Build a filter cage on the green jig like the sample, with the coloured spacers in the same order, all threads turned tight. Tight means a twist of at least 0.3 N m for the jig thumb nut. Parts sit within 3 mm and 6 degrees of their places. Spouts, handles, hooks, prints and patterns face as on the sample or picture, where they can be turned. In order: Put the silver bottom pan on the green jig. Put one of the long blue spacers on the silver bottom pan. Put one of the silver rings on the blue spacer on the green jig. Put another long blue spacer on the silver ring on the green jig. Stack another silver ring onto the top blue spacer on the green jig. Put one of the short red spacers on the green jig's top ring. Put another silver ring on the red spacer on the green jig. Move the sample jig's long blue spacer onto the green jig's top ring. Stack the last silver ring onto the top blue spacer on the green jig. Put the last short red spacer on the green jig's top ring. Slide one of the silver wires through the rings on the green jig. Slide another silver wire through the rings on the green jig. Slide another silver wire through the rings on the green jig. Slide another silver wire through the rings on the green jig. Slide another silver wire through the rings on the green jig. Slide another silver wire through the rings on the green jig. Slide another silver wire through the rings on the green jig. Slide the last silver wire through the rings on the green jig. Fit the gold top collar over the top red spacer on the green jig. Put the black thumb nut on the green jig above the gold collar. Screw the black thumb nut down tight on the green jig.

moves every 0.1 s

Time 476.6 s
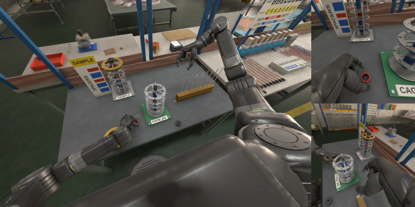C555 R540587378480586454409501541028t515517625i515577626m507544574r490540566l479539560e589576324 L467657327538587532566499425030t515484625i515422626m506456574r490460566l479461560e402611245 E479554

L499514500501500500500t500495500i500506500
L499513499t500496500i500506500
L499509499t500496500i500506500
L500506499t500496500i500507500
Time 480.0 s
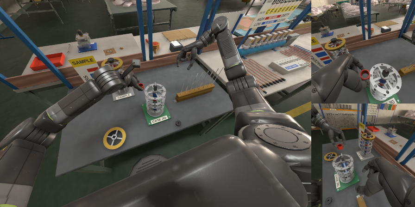C555 R540587378480586454409501541028t515517625i515577626m507544574r490540566l479539560e589576324 L482594349547587517533500406017t515477624i515433625m506456569r490459561l479460555e403580279 E479554

L529463513500503500500
L531476510500506500500e524481521
L529492505500507500500
L525504501501508500500
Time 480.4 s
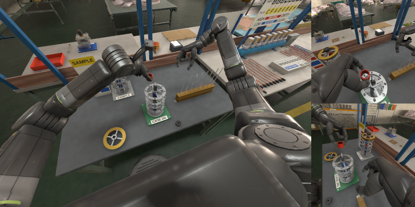C555 R540587378480586454409501541028t515517625i515577626m507544574r490540566l479539560e589576323 L494584354548587513526500404017t515477624i515433625m506456569r490459561l479460555e413573287 E479554

L519510499501507499500
L511509498
L505506498500502500500
L502502498500501500500
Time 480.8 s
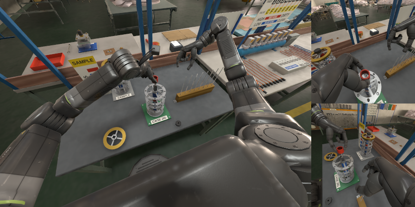C555 R540587378480586454409501541028t515517625i515577626m507544574r490540566l479539560e589576323 L499588354549587510520500402017t515477624i515433625m506456569r490459561l479460555e416575288 E479554

hold
hold
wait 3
L498498498
hold
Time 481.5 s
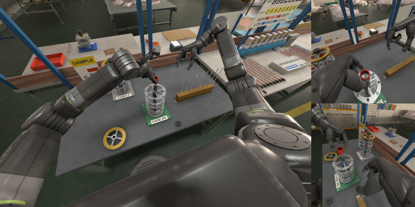C555 R540587378480586454409501541028t515517625i515577626m507544574r490540566l479539560e589576323 L500588354549587510519500402017t515477624i515433625m506456569r490459561l479460555e416575288 E479554

hold
L500499498
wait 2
L499502499t501490498i501509498m500500499
L499506499t501486497i502513497m500500497r500499498l500499498
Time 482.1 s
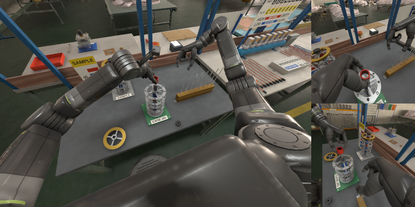C555 R540587378480586454409501541028t515517625i515577626m507544574r490540566l479539560e589576323 L500588353549587510519500402017t515476624i515433625m506456569r490459561l479460555e416576288 E479554

L499512500t501485497i502514497r500499497
L500515500m500500497l500499498
L500516499m500500497r500499497l500499498
L499514499500500499500i502514496m500499498
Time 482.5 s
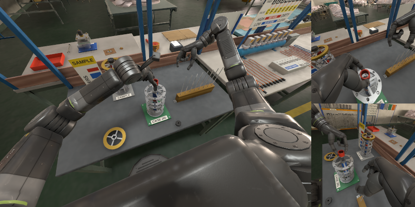C555 R540587378480586454409501541028t515517625i515577626m507544574r490540566l479539560e589576323 L500594354549587510519500402016t515475624i515433626m506456565r490458558l478459553e416579286 E479554

L499514499
L499515498
L499517498
L499518499e499507496
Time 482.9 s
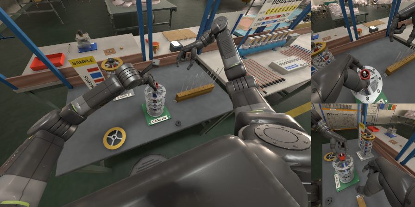C555 R540587378480586454409501541028t515517625i515577626m507544574r490540566l479539560e589576323 L500600354550586509519500402016t515475624i515434626m506455564r490457556l478458552e416583284 E479554

L499513499
L499508499
hold
hold
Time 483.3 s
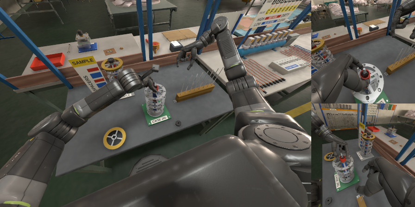C555 R540587378480586454409501541028t515517625i515577626m507544574r490540566l479539560e589576324 L500604354550586510519500402016t515475624i515434626m506455564r490457556l478458552e415584284 E479554

hold
R500500498502501499500t500506500i500494500 Lt501493499i501507499m500500499
R502502498504501498500t500511500i500488500 L500498499t501500500i500501500m500501500
R505505498508503496500t500506499i500495499 Lt500501500i500499500m500500501
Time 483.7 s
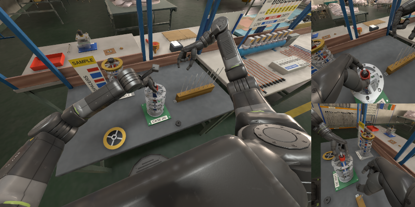C555 R541588378481588457409501542018t515524625i515569626m507544574r490540566l479539560e590576323 L500604354550586510519500402018t515477625i515433626m506456563r490457556l478458552e415584284 E479554

R507509498512504495500t500501500i500498500 L500497498t500501500i500499500m500500501
R509512498515505494500t500503500i500497500 Lt500502500i500498500
R510514497517506493500t500506499i501492499r500500499 L499497498t500503500i500497500
R511514497518506493500t500502500i500498500r500501500 L499496499t500508500i500491500m500501503r500501502l501502502
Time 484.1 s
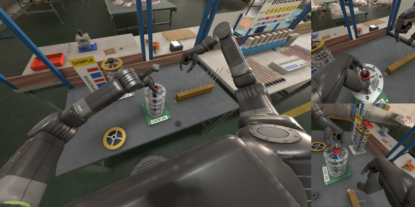C555 R545593378486596477413499549011t515528624i515564625m507544574r490540566l479539560e598579316 L500604354550586510519500402022t515479625i515430626m506456564r490457556l478458552e415584284 E479554

R511514497518506493500t500503499i500497499r500501500 L498495499t500505500m500500506r500502506l500501503
R510514498516506493500t501509498i501492498m500499498r500500498l500500498 L495490498m500500506l501502505
R508512498514505494500t500502500i500498500m500499500r500499500l500499500 L488485497m500500506r500501503l500501504
R505508498511504496500t500507498i501493498m500500498r500500498l500500499 L478482495500501499500m500500504r500500502l500500503
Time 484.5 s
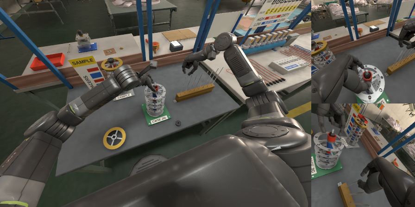C555 R549599379494600499416496554004t516533623i516561624m507543573r490540565l479539559e606581307 L497600353550586510519500402029t515484625i515423626m506456572r490460562l478460557e413582284 E479554

R503504498507502497500t499495501i499506501m499500501r500500501l500500501 L468484493500502498500i500501499m500500503r500500502l500500502
Ri499505501 L458492493500505494500m500500502r500500503
L453501494500508491500l500500501e459505469
Rm500500501 L450511495500510487500r500500502l500500501e459508462
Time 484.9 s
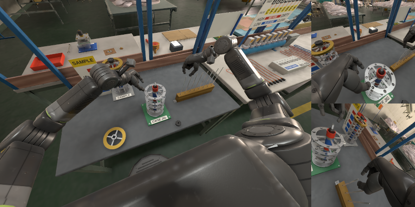C555 R549600379496600503417495555010t515529624i515565625m506543574r490540566l479539559e609581304 L481598351557582505512498401029t515484625i515424625m506456574r490460565l478460558e401582276 E479554

R499499499 L450516495500512485500
L449519496501513483500
L449519497501513483500l501501501
L454517498501512485500
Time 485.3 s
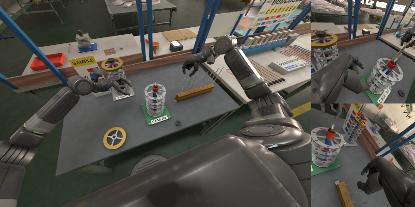C555 R550600379496600503417495555011t515528624i515565625m506543574r490540566l478539559e609581304 L462605350574567495494498400029t515484625i515424625m506456574r490460566l479461559e389586261 E479554

L460514498501510487500
L472510497501508490500
L482506497501505493500
L492502498500503497500
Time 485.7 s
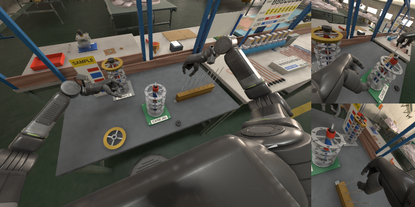C555 R550600379496600503417495555011t515528624i515565625m506543574r490540566l478539559e609581304 L452608349581558488485500401029t515484625i515424625m506456574r490460566l479461560e389591256 E479554

L497500498
hold
hold
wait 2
R498506500t500503500i500498500
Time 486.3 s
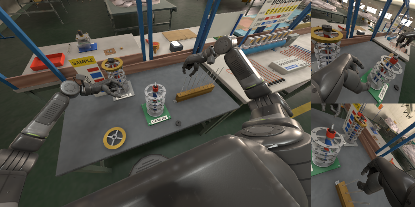C555 R550600379496600503417495555011t515528624i515565625m506543574r490540566l479539559e609581304 L452609349581558487484500401029t515484625i515424625m506456574r490460566l479461560e389591256 E479554

R497513501t500505500i500496500
R497518500i500496500
R499515500501501500500t500504500i500495500
R500512499t500503500i500495500
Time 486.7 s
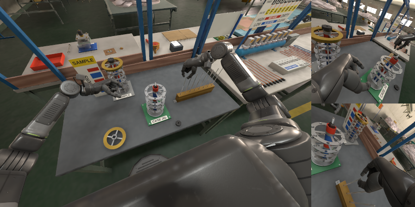C555 R549606379496600503417495555004t515533624i515561625m506543574r490540566l479539559e608583303 L452609349581558487484500401029t515484625i515424625m506456574r490460566l479461560e389591256 E479554

R500507498t500503500
Rt500503500i501495500
Rt500504500i501495500
R499498499i501495500
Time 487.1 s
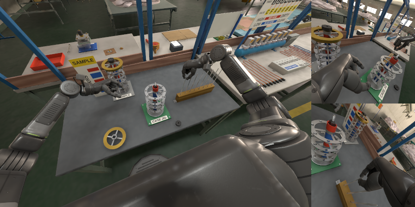C555 R549608379496600503417495556000t515537624i516555626m506543574r490540566l479539559e609584302 L452609349581558487484500401029t515484625i515424625m506456574r490460566l479461560e389591256 E479554

Rt500504500i500495499
Rt500503499m500500499
Rt501505498i501495498m500500497r500500497l500500497
Rl501500497
Rt501507498i501493498m500500497r500500497
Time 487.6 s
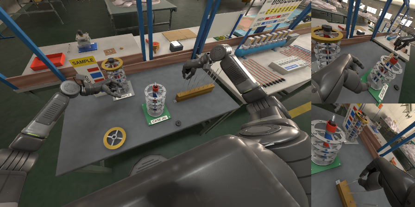C555 R549608379496600503417495556000t515537624i517554626m506544572r490540563l479539557e609584302 L452609349581558487484500401029t515484625i515424625m506456574r490460566l479461560e389591256 E479554

Rm500500497r500500497l501501498
hold
R498498498m500500497r500501497l500500498
Rm500500497l500501498
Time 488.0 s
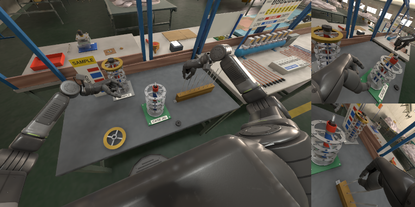C555 R549608379496600503417495556000t515537624i516553626m506544568r490541560l479540555e609584302 L452609349581558487484500401029t515484625i515424625m506456574r490460566l479461560e389591256 E479554

hold
hold
R500497499
R499495499
R499492499
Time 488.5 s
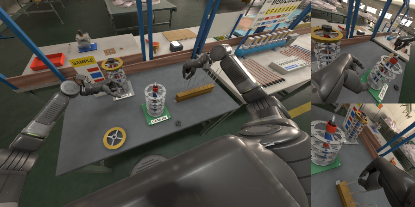C555 R549608379496600503417495556000t515537624i516553626m506544567r490541559l479541554e608584303 L452609349581558487484500401029t515484625i515424625m506456574r490460566l479461560e389591256 E479554

R499488499
R498482499
R498476499
R497469498
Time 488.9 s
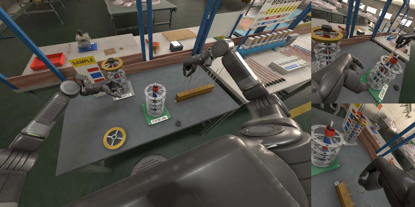C555 R548602380496600503417495556000t515538624i516553626m506544567r490541559l479541554e608582304 L452609349581558487484500401029t515484625i515424625m506456574r490460566l479461560e389591256 E479554

R496463497500499500500
R495458495
R493455493500499500500
R490453490500498500500
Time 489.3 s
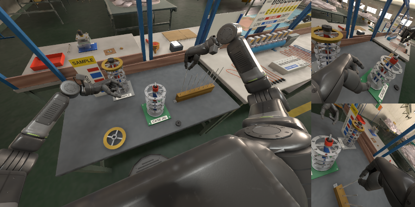C555 R547587378496600503417495555000t515538624i516553626m506544567r490541559l479541554e607577309 L452609349581558487484500401029t515484625i515424625m506456574r490460566l479461560e389591256 E479554

R487453486500498500500
R483453481500497500500
R480453477500496500500
R477454474500496500500
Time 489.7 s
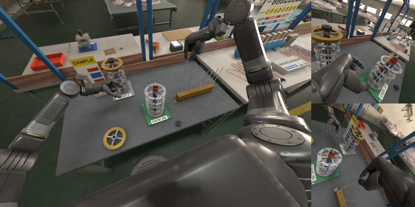C555 R541569372496600503415495552000t515538624i516553626m506544567r490541559l479541554e603571316 L452609349581558487484500401029t515484625i515424625m506456574r490460566l479461560e389591256 E479554

R474455471500495500500
R472456469500495500500e484478519
R471457468500495500500e485472518
R470459468500495500500e490467514
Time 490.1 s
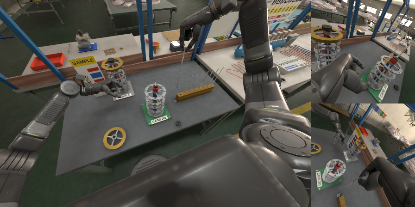C555 R532554362496600503412495547000t515538624i516553626m506544567r490541559l479541554e597563323 L452609349581558487484500401029t515484625i515424625m506456574r490460566l479461560e389591256 E479554

R468462468499494500500e489466513
R467466469499495501500e485470513
R465470471500495501500e481472513
R463476474500495500500e480474512
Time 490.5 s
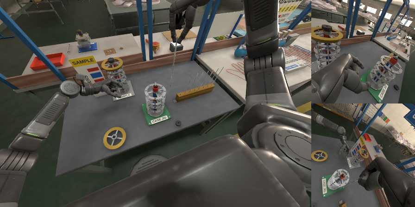C555 R518539349495600502408495540000t515538624i516553626m506544567r490541559l479541554e591550328 L452609349581558487484500401029t515484625i515424625m506456574r490460566l479461560e389591256 E479554

R462481478500496500500
R462488482500497500500
R463494487500497501500
R466501492500497501500
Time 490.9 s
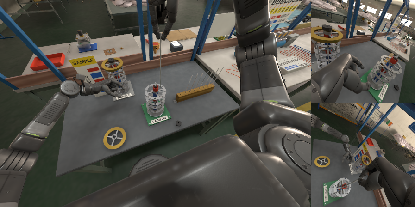C555 R503534342496600502406495535000t515538624i516553626m506544567r490541559l479541554e580543333 L452609349581558487484500401029t515484625i515424625m506456574r490460566l479461560e389591256 E479554

R470507496
R475513500500498500500
R481517503
R487521504
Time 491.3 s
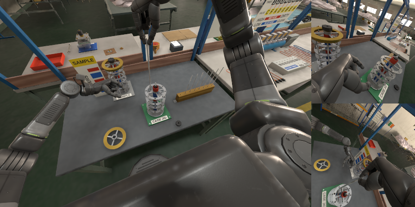C555 R493538342496600502406495532000t515538624i516553626m506544567r490541559l479541554e574545336 L452609349581558487484500401029t515484625i515424625m506456574r490460566l479461560e389591256 E479554

R491523504
R495522503
R498519502
R500515500
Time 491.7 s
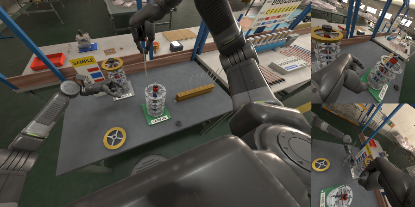C555 R490547344495600502406495532000t515538624i516553626m506544567r490541559l479541554e574551336 L452609349581558487484500401029t515484625i515424625m506456574r490460566l479461560e389591256 E479554

R500511499
R500506499
R500503499
R500501499
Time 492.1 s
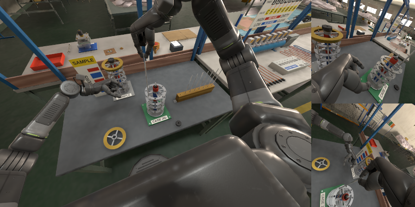C555 R490551344495600502406495532000t515538624i516553626m506544567r490541559l479541554e575553335 L452609349581558487484500401029t515484625i515424625m506456574r490460566l479461560e389591256 E479554

hold
hold
hold
hold
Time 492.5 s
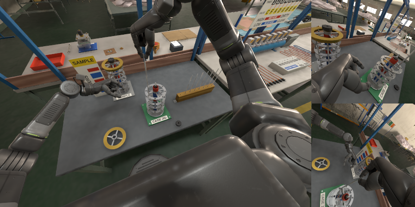C555 R490551344495600502406495532000t515538624i516553626m506544567r490541559l479541554e575553335 L452609349581558487485500401029t515484625i515424625m506456574r490460566l479461560e389591256 E479554

hold
R501499499
hold
hold
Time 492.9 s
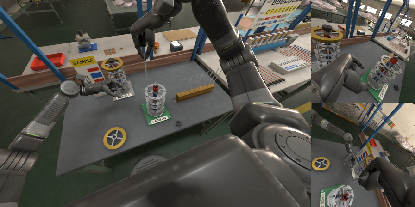C555 R490551344495600502406495532000t515538624i516553626m506544567r490541559l479541554e576553335 L452609349581558487484500401029t515484625i515424625m506456574r490460566l479461560e389591256 E479554

hold
hold
hold
hold
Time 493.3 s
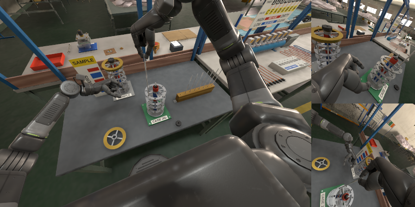C555 R490551344495600502406495532000t515538624i516553626m506544567r490541559l479541554e576553335 L452609349581558487484500401029t515484625i515424625m506456574r490460566l479461560e389591256 E479554

hold
R499499500
hold
R498499500
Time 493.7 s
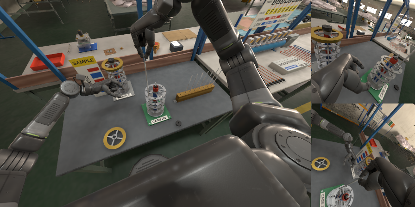C555 R490551345495600502406495532000t515538624i516553626m506544567r490541559l479541554e575553335 L452609349581558487484500401029t515484625i515424625m506456574r490460566l479461560e389591256 E479554

R498500500
R498501500
R499502499
R500503499
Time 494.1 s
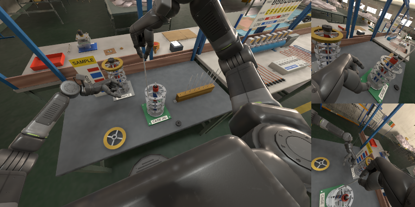C555 R489552345495600502406495532000t515538624i516553626m506544567r490541559l479541554e575553335 L452609349581558487484500401029t515484625i515424625m506456574r490460566l479461560e389591256 E479554

R501504499
R501504499
hold
hold
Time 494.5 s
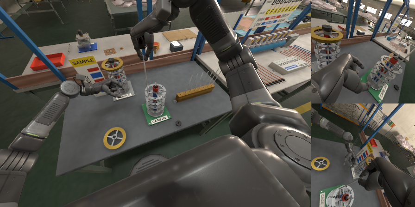C555 R489554345495600502406495532000t515538624i516553626m506544567r490541559l479541554e575555335 L452609349581558487484500401029t515484625i515424625m506456574r490460566l479461560e389591256 E479554

hold
R501503498
R503507498
R504515498
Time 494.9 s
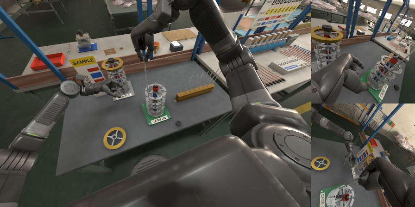C555 R489554345495600502406495532000t515538624i516553626m506544567r490541559l479541554e576556335 L452609349581558487484500401029t515484625i515424625m506456574r490460566l479461560e389591256 E479554

R504522498
R502530497
R501534498
R500537499
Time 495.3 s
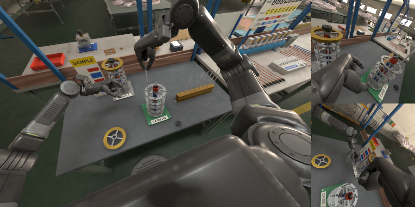C555 R491566345495600502406495532000t515538624i516553626m506544567r490541559l479541554e580562332 L452609349581558487484500401029t515484625i515424625m506456574r490460566l479461560e389591256 E479554

R500538499
R501538499
R500538499
R500538499
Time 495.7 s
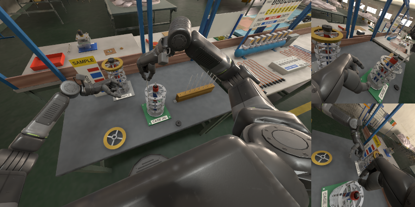C555 R491581345495600502406495532000t515538624i516553626m506544567r490541559l479541554e585570328 L452609349581558487484500401029t515484625i515424625m506456574r490460566l479461560e389591256 E479554

R500538499t499506498
R500538499
R501537499e509513490
R501533499
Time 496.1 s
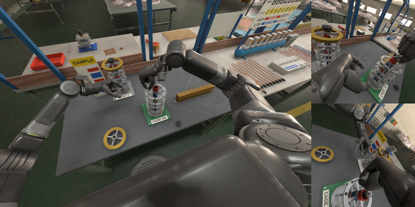C555 R491597345495600502406495532000t514538624i516553626m506544567r490541559l479541554e588576324 L452609349581558487484500401029t515484625i515424625m506456574r490460566l479461560e389591256 E479554

R501527499
R500518499t501507498
R500510499
hold
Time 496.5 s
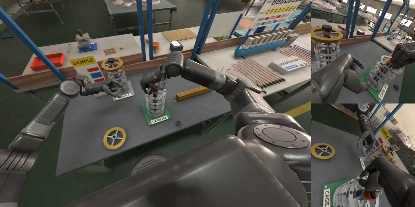C555 R491605345495600502406495532000t514538624i516553626m506544567r490541559l479541554e590579322 L452609349581558487484500401029t515484625i515424625m506456574r490460566l479461560e389591256 E479554

hold
hold
Rt501505499i501495499
R500498499t500502500i500498500
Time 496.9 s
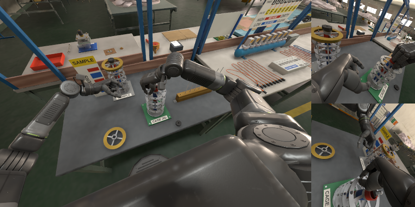C555 R491605345495600502406495532000t514538624i516554626m506544567r490541559l479541554e590579322 L452609349581558487484500401029t515484625i515424625m506456574r490460566l479461560e389591256 E479554

R500497499t500499500i500500499
Rt500499500i500501500
R500497499t500498500i500503500
R500497499t500498499i499505500
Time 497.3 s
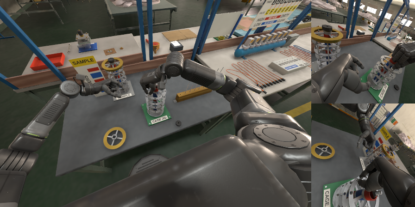C555 R491605345495600502406495532000t514534625i517553626m506544567r490541559l479541554e590579322 L452609349581558487484500401029t515484625i515424625m506456574r490460566l479461560e389591256 E479554

R500496499t500495499i498510499m500500501r500500501l500500501
R500493499t501491499i498520499m500500504r500499503
R503484500500501500500t501494500i499513499m500500506r500499505l500499502
R507474502500502500500t501498500i500506499m500500502
